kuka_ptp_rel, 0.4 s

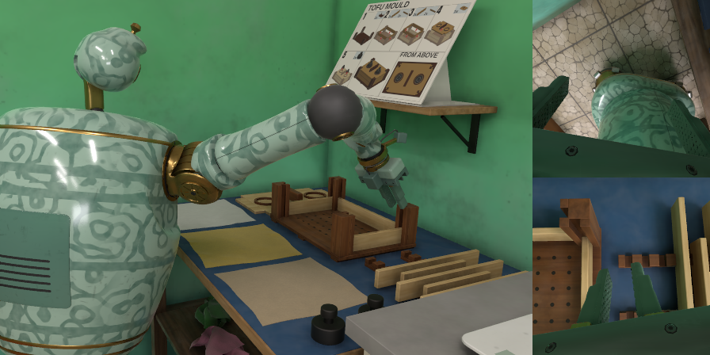R joints 51 125 -47 116 -116 65 33, 387 -634 970, 34 -44 -83, -64 -76 14, 23. L joints 1 6 -20 128 61 -148 81, 325 165 638, 0 0 -100, 0 -100 0, 110. Torso joints 194. Base. Camera -833 -596 1307, 95 22 -23, 23 -97 2

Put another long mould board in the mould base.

R: PTP_REL {A1 7.48, A2 7.80, A3 -12.13, A4 1.07, A5 8.38, A6 -9.10, A7 1.82}
L: PTP_REL {A1 0.00, A2 -0.30, A3 0.17, A4 0.24, A5 0.23, A6 -0.62, A7 0.16}
SET_torso({t1 -1.3})
